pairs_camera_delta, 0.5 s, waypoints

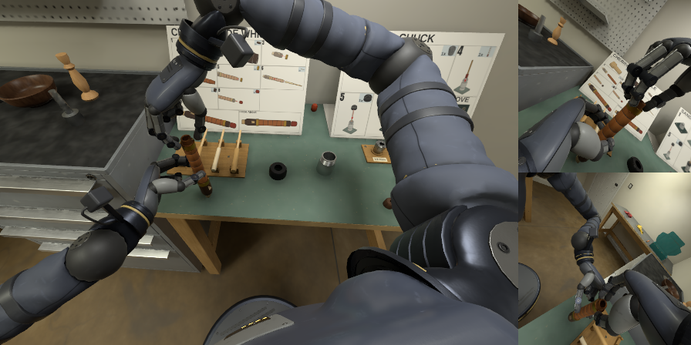R -136 -66 389, 0 60 80, -91 33 -24, 26, tips 15 27 124, 23 67 125, 6 68 125, -10 43 59, -21 39 54. L -140 -7 460, 81 -26 53, 55 67 -51, 20, tips 15 -30 124, 24 -64 125, 6 -65 126, -10 -43 56, -22 -42 51. Base. Camera 1335, 0 -62 -79

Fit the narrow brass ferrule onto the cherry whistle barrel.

R: position x=+0 y=-2 z=-3 rotation rx=+0.0 ry=+0.2 rz=-0.2 grip=-2 thumb thumb_x=+0 thumb_y=+3 thumb_z=+1 index index_x=+0 index_y=-4 index_z=+0 middle middle_x=+0 middle_y=-4 middle_z=+0 ring ring_x=+0 ring_y=-2 ring_z=+6 little little_x=+0 little_y=+0 little_z=+6 | L: position x=+0 y=+0 z=+0 grip=-15 thumb thumb_x=-1 thumb_y=-8 thumb_z=-2 index index_x=+0 index_y=+4 index_z=-1 middle middle_x=+1 middle_y=+5 middle_z=-2 ring ring_x=+0 ring_y=+0 ring_z=+0 little little_x=+1 little_y=+1 little_z=+1 | base forward=+0 left=+0 turn_left=+0.0
